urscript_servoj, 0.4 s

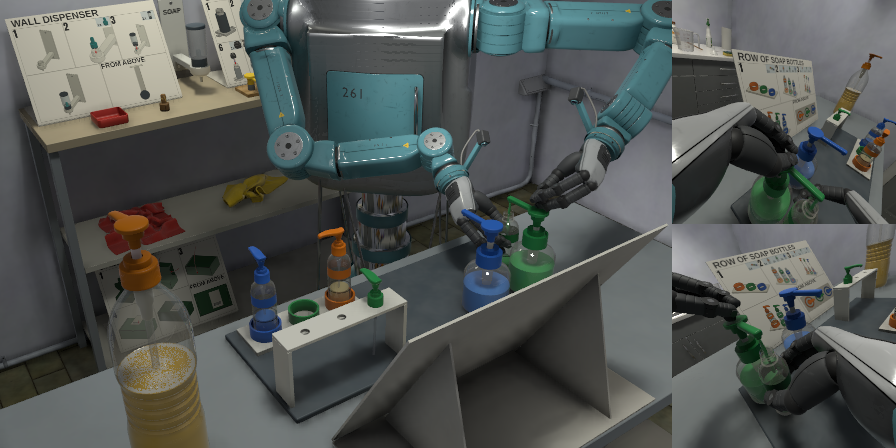R joints 48 -14 -88 86 -15 -70 137, 387 275 77, 20 80 -56, 97 -26 -2, 31, tips 15 22 124, 23 68 125, 6 69 126. L joints 90 102 -105 125 115 -11 27, 422 321 178, 22 -79 -57, -97 -26 -1, 0, tips 16 -42 123, 23 -52 125, 6 -47 123. Torso joints 312. Base. Camera 1510 220 707, -86 -19 -48, -21 98 -2
servoj([0.8358, -0.2402, -1.5393, 1.5067, -0.2664, -1.2236, 2.3922]) # right
rq_move(172) # right
set_thumb([0.015, 0.022, 0.124]) # right
set_index([0.023, 0.068, 0.125]) # right
set_middle([0.006, 0.069, 0.126]) # right
servoj([1.5765, 1.7821, -1.8310, 2.1846, 2.0128, -0.1921, 0.4754]) # left
rq_move(255) # left
set_thumb([0.016, -0.042, 0.123]) # left
set_index([0.023, -0.052, 0.125]) # left
set_middle([0.006, -0.047, 0.123]) # left
set_torso([0.312])
set_base([0.000, 0.000, 0.0000])

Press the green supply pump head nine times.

servoj([0.8370, -0.2431, -1.5378, 1.4995, -0.2641, -1.2198, 2.3914]) # right
rq_move(212) # right
set_thumb([0.018, 0.049, 0.116]) # right
set_index([0.022, 0.056, 0.121]) # right
set_middle([0.006, 0.055, 0.121]) # right
servoj([1.6338, 1.7440, -1.9656, 2.1473, 2.1213, -0.1392, 0.3224]) # left
set_thumb([0.016, -0.044, 0.123]) # left
set_index([0.023, -0.051, 0.125]) # left
set_middle([0.006, -0.050, 0.125]) # left
set_base([0.000, 0.000, 0.0001])
